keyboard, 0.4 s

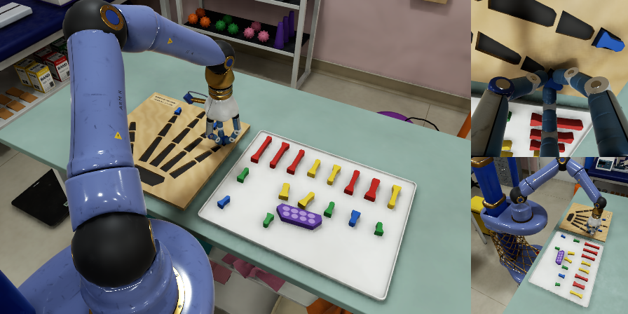R -40 705 780, 0 100 0, 74 0 67, 9, tips 0 -11 146, 12 6 147, -12 7 147. Base. Camera 741, 0 71 71, 100 1 0

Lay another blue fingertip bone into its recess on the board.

> f6 x9
